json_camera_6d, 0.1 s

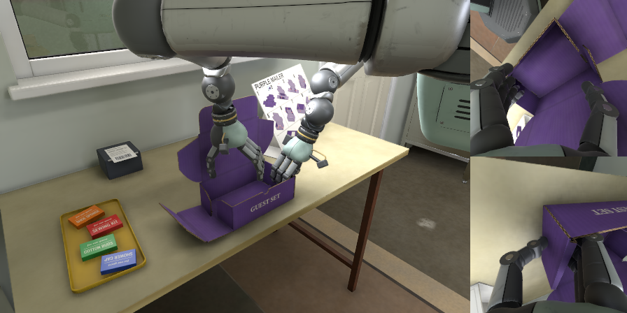R 144 76 940, -37 85 36, -64 4 -76, 4, tips 0 -9 141, 23 15 145, 0 13 145, -23 10 146. L 3 40 822, 18 85 49, -97 7 23, 112, tips 0 66 145, 23 -64 147, 0 -64 147, -23 -63 147. Base. Camera 544, -2 -89 -46
{"right": {"position": [0.144, 0.076, 0.940], "rotation": [0.669, 0.520, -0.532, -0.643, 0.044, -0.765], "gripper": 0.004, "thumb": [0.000, -0.009, 0.141], "index": [0.023, 0.015, 0.145], "middle": [0.000, 0.013, 0.145], "ring": [-0.023, 0.010, 0.146]}, "left": {"position": [0.003, 0.040, 0.822], "rotation": [-0.164, 0.516, -0.841, -0.970, 0.068, 0.231], "gripper": 0.112, "thumb": [0.000, 0.066, 0.145], "index": [0.023, -0.064, 0.147], "middle": [0.000, -0.064, 0.147], "ring": [-0.023, -0.063, 0.147]}, "base": [0.000, 0.000, 0.000]}

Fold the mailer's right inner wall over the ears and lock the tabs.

{"right": {"position": [0.145, 0.076, 0.940], "rotation": [0.668, 0.522, -0.531, -0.642, 0.041, -0.766], "gripper": 0.000, "thumb": [0.000, 0.006, 0.134], "index": [0.023, 0.003, 0.140], "middle": [0.000, 0.001, 0.140], "ring": [-0.023, -0.005, 0.138]}, "left": {"position": [0.002, 0.027, 0.831], "rotation": [-0.100, 0.535, -0.839, -0.972, 0.129, 0.198], "gripper": 0.105, "thumb": [0.000, 0.060, 0.145], "index": [0.023, -0.061, 0.147], "middle": [0.000, -0.060, 0.147], "ring": [-0.023, -0.058, 0.147]}, "base": [0.000, 0.000, 0.000]}
